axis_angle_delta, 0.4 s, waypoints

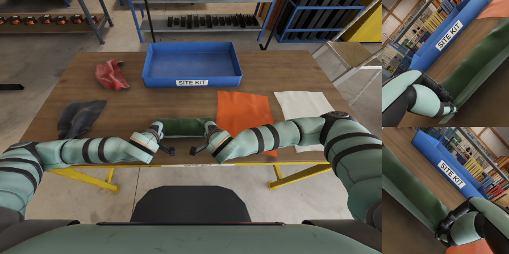R 375 -63 36, 15 5 -99, 99 0 15, 0, tips 12 35 104, 18 40 105, 3 39 106. L 374 118 35, 15 -1 -99, -99 -1 -15, 0, tips 13 -33 105, 18 -42 106, 3 -38 106. Base. Head 0 55. Camera 99 0 556, 52 0 -86, 0 -100 0

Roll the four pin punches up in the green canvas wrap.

right position: -0.9 0.0 0.2; rotation: -0.34 0.94 -0.01 1.3; thumb: 0.5 3.0 -1.7; index: -0.3 -2.0 -1.2; middle: 0.1 -1.1 -0.7
left position: -1.0 -0.1 0.2; rotation: -0.03 1.00 0.00 1.7; gripper: 0.0; thumb: 0.4 -3.4 -1.9; index: -0.3 2.1 -1.1; middle: 0.2 1.2 -0.7
base: 0.0 0.0 0.0
